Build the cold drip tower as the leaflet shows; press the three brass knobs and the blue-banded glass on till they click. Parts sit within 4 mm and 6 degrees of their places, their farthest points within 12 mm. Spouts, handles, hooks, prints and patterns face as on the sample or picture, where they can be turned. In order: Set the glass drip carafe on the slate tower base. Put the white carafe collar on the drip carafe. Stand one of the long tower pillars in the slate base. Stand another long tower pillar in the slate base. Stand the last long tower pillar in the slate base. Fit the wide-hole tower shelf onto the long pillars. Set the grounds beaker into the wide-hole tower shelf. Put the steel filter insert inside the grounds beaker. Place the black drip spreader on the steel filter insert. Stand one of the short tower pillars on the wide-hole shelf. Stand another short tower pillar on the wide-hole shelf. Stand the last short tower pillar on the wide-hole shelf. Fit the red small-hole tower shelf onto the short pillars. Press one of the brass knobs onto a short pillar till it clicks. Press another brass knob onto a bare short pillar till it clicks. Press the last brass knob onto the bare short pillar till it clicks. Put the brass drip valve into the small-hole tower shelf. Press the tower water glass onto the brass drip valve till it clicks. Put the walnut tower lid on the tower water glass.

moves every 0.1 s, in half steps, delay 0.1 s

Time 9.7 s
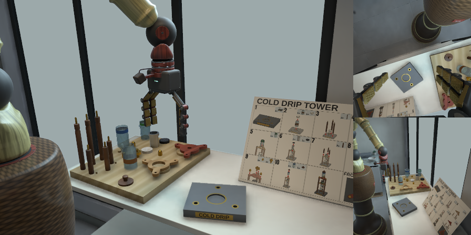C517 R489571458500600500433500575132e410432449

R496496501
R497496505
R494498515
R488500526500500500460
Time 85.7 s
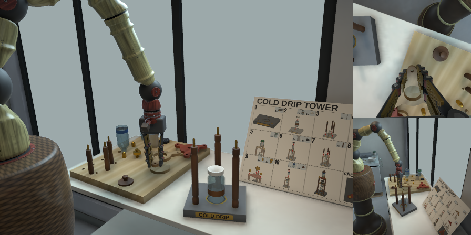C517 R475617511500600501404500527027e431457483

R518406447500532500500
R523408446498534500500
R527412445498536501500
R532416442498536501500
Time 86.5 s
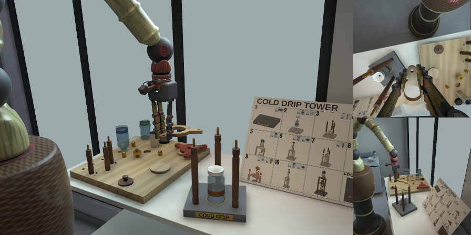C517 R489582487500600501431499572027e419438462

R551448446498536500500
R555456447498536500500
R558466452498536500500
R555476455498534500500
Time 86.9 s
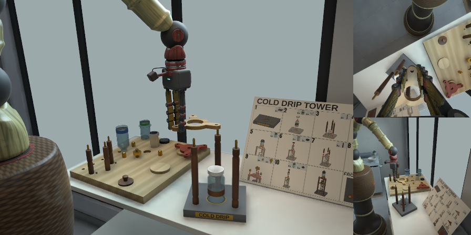C517 R501572476499600500453499588027e422438457

R549488464499528498500
R539500472500522498500
R525508481500516498500
R512510491500510498500
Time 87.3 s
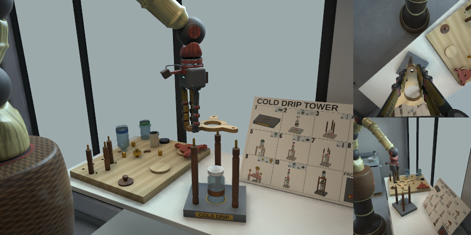C517 R511573469499600500471499596027e427441455

R503506497
R498502500
hold
R498498500
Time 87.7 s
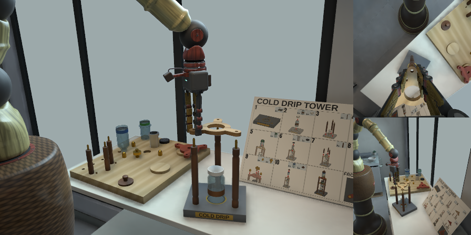C517 R511574469500600500471500596027e429441455

hold
hold
hold
hold
hold
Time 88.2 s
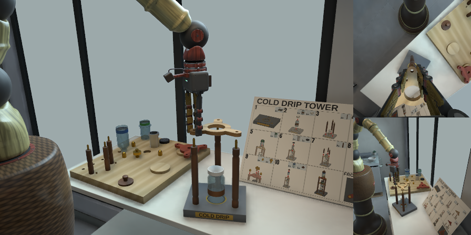C517 R512574469500600500471500596027e429441455

R496496501
R493496503
hold
hold
hold
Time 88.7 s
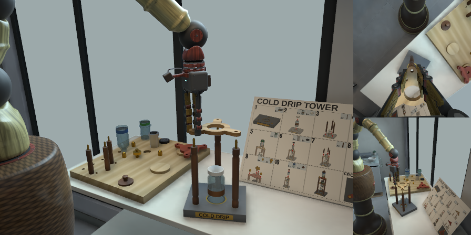C517 R511574469500600500471500596027e428441455

R496502499
R496510499
R496514501
R496514501
R498512500
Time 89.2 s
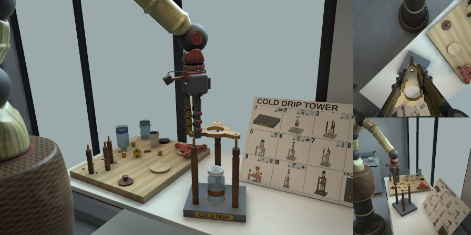C517 R511577469500600500471500596027e430443455

R498510500
R498512500
R496514501
R496516501
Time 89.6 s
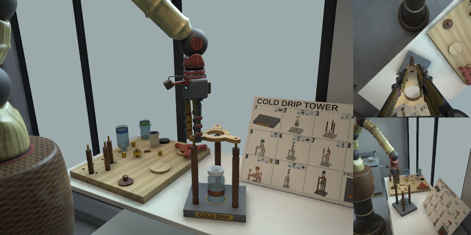C517 R511581469500600500471500596027e432444455

R498514500
R498512500
R498508500
R496504501
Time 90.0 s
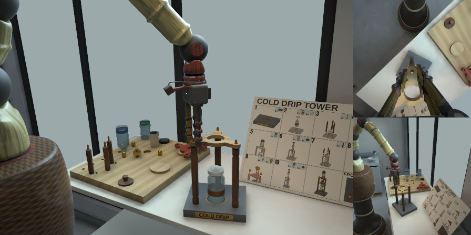C517 R511585469500600500471500596027e434446456

hold
hold
hold
hold
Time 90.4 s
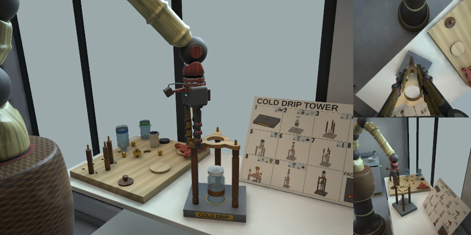C517 R511585469500600500471500596027e433446456

hold
R498496500
hold
R498498500
hold
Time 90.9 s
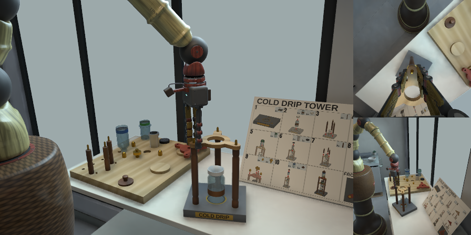C517 R511585469500600500471500596027e434446456

hold
R496496499500500502514
hold
R496498499500500500500
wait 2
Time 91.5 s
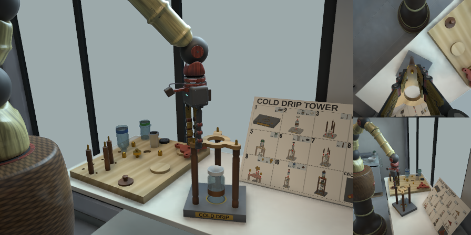C517 R511585469500600500471500596031e434446456

hold
hold
R498494501
R498488501
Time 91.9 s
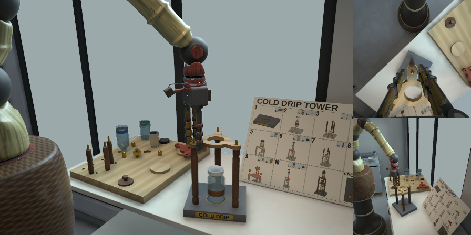C517 R511585469500600500471500596042e434446456

R498478501
R496468501500500500535
R492460508
R491454521
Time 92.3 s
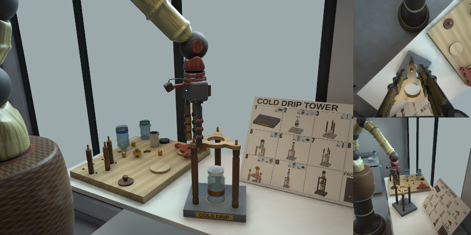C517 R511579470500600500471500596042e431443455

R485458538
R479466555
R473480574
R468490587
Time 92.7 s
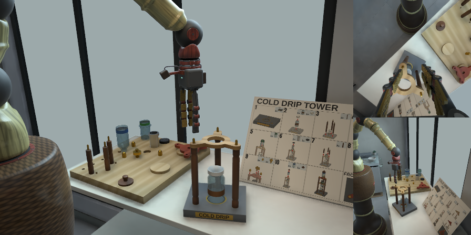C517 R507573481500600500471500596066e426440460

R464500594
R463506596
R463512598
R463514598
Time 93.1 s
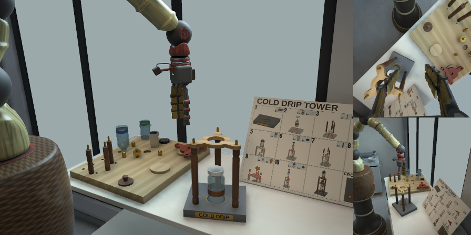C517 R500574503500600499471501596077e424441469

R463514596
R463514596
R461516596
R461518596
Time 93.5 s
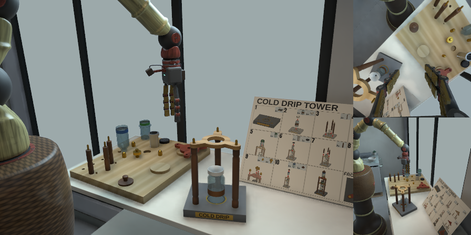C517 R492578525500600499471501596077e423444479

R463518596
R464518594
R466518595
R464520594
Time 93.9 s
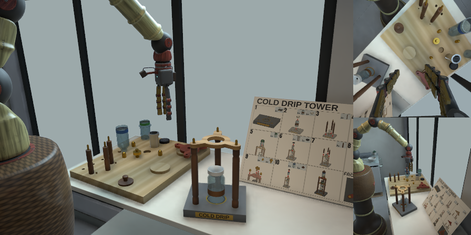C517 R485583546500600499471501596077e422449491

R464520594
R464518594
R464518594
R466520593
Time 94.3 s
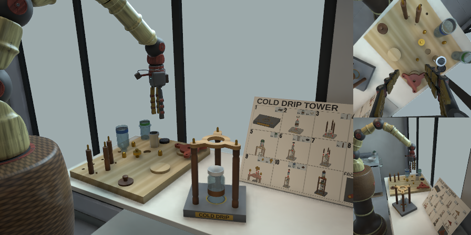C517 R477588568500600499471501596077e421457504

R466522593
R464522592
R464522592
R465522590
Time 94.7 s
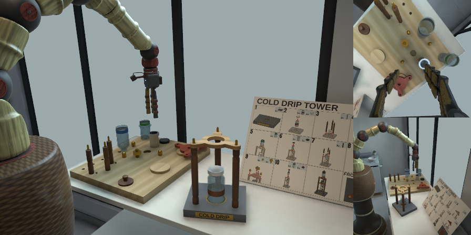C517 R469594589500600499471501596077e419466517

R465522590
R465522590
R465524590
R468526585
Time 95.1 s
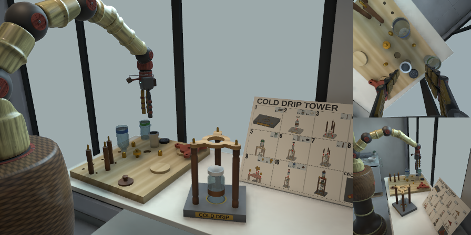C517 R462600610500600499471501596077e417479529

R471526573
R476526558
R485520540
R491514521
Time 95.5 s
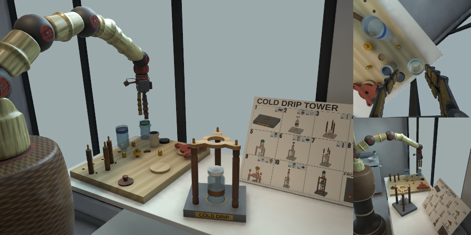C517 R457606624500600499471501596077e415492538

R496506509
R498502501
R499498498
hold
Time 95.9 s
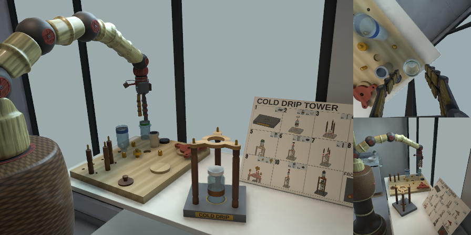C517 R456608626500600500471500596077e415494539

hold
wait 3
R502496492
hold
hold
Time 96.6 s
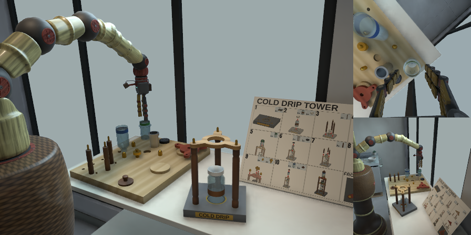C517 R456608626500600500471500596077e415494538

R499494496
hold
hold
R500502498
R500510498
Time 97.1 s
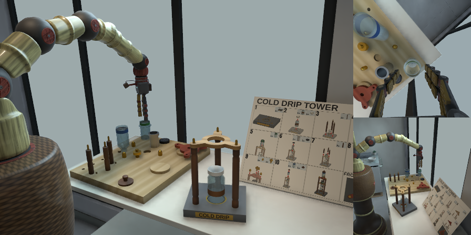C517 R456608626500600500471500596077e415494539

R499522498
R499530498500500500468
R499530496
R499518496
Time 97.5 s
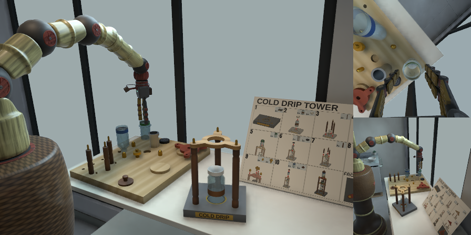C517 R456615626500600500471500596077e415498540

R499506496
hold
hold
R499496496500500500476
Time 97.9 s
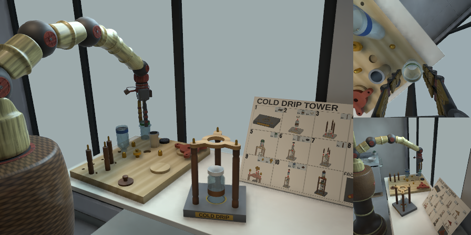C517 R456616626500600500471500596056e415499540

hold
hold
hold
hold
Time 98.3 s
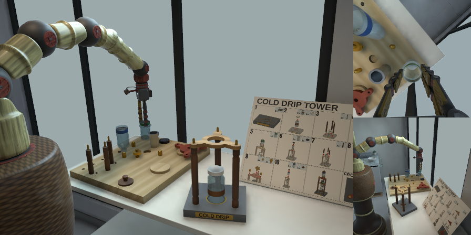C517 R456616626500600500471500596052e415499540

hold
R500494498
R501488496
R501476496
R502458492
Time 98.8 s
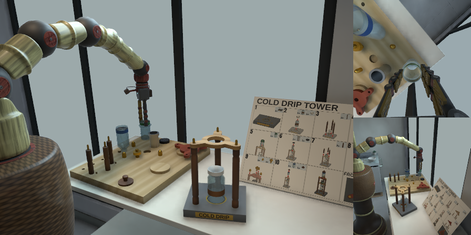C517 R457613626500600500471500596052e415498540

R504440482
R508426473
R518418459
R525416444
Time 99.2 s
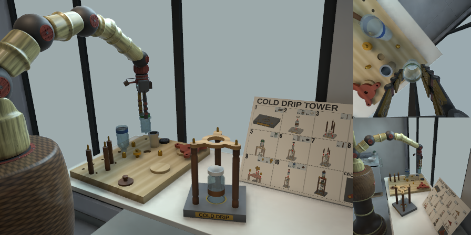C517 R459598619500600500471500596052e415485534

R530420431
R533426421
R538434416
R541438413
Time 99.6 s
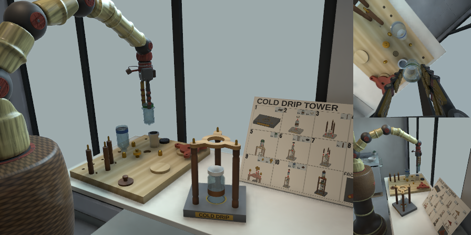C517 R466585605500600501471499596052e417469522

R540444409
R542448407
R542452405
R542454405
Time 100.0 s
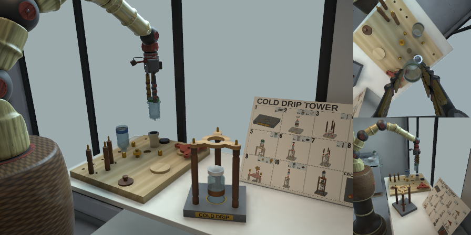C517 R475574585500600501471499596052e418457509

R544456406
R545460404
R545462402
R545464402
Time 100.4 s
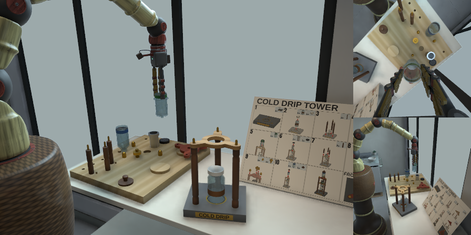C517 R484566564500600501471499596052e419448496

R545466402
R545468402
R546470400
R546470400
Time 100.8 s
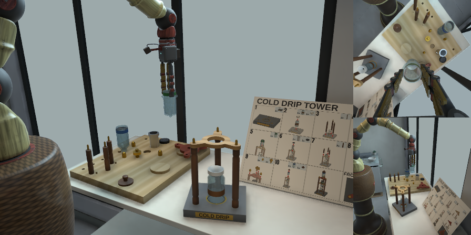C517 R494559543500600500471499596052e420443484

R548472400
R548474400
R548478400
R547480402
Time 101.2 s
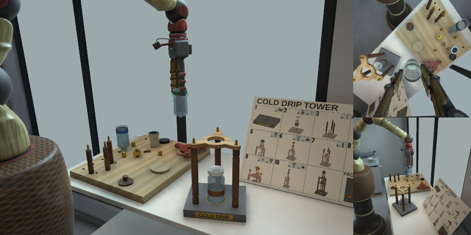C517 R504554522499600500471499596052e422440474

R545480402
R545482402
R548486400
R547490402
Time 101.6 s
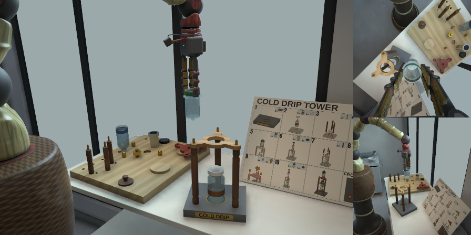C517 R515551500499600500471499596052e425439465

R547494404
R543498409
R536504422
R528510439
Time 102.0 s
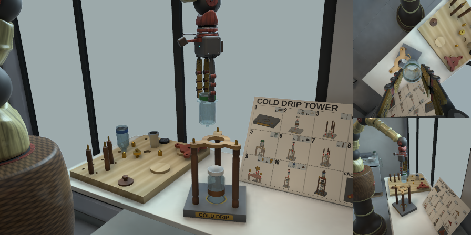C517 R525552480499600501471499596052e430441458

R518512459
R510512476
R503508488
R499502496
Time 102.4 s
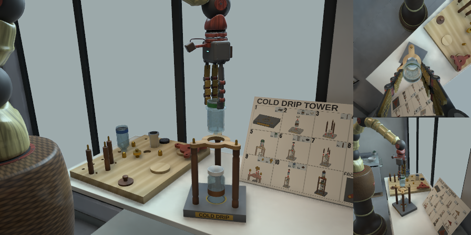C517 R528555473499600500471500596052e433443456

R496498499
hold
hold
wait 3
R495496505
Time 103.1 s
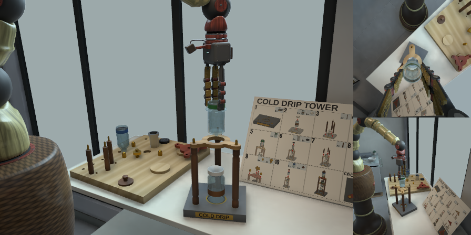C517 R528555473499600500471500596052e433443456

hold
R495496503
hold
hold
R496502499
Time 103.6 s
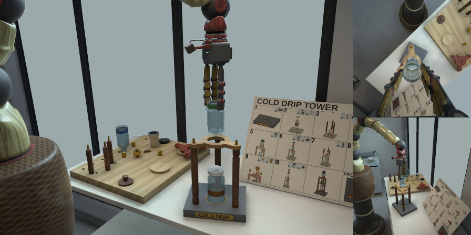C517 R528555474499600500471500596052e433443456

R494510499
R494514499
R496512499
R496514499
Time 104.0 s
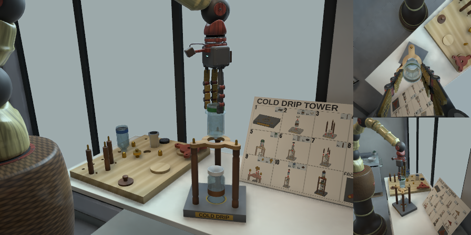C517 R528559474499600500471500596052e434444457

R496516499
R496526501
R498536501
R496548501
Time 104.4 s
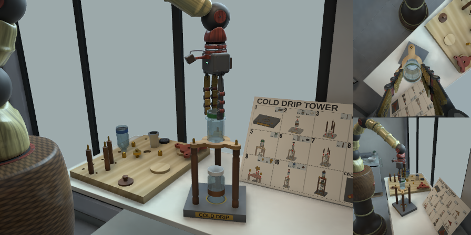C517 R527565474499600500471500596052e437446457

R498552500
R496552499
R496546499
R496532499
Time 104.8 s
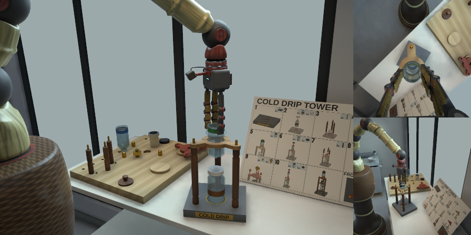C517 R528577474499600500471500596052e441450458

R496518501
R496506501
hold
hold
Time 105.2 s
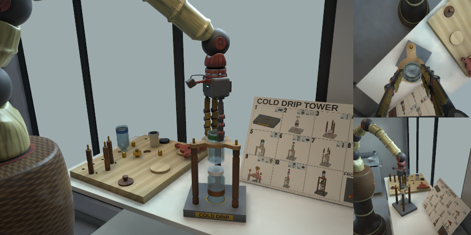C517 R527580474499600500471500596052e442452458

R496498499500500500516
hold
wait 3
R498496500
hold
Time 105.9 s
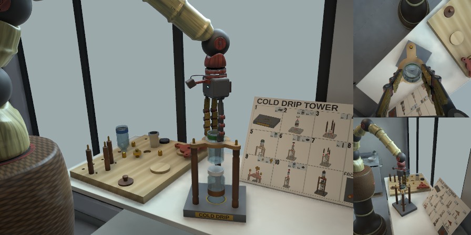C517 R527581474499600500471500596063e442452458

hold
R496494501
R496492501
R496486501
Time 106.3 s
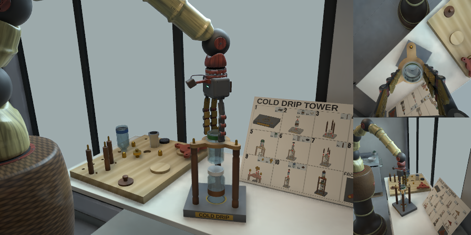C517 R528580474499600500471500596068e442452458

R496478501
R494468509
R490462518
R482466533500500500506
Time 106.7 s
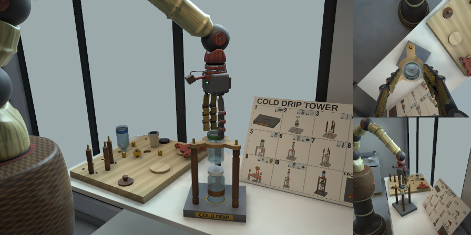C517 R527574476500600500471500596068e439449458

R472474551
R466482568
R459490581
R455502588
